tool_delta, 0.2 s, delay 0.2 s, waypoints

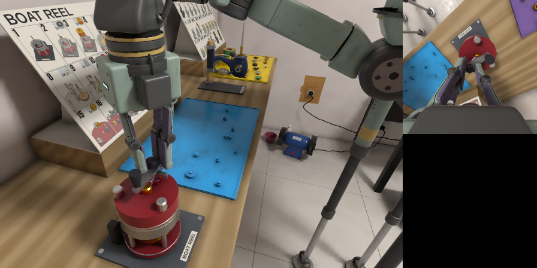R -72 222 278, 0 100 0, -80 0 -60, 22. Camera 387, 1 55 84, 100 -1 0

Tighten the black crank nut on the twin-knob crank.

R499500500500500400500
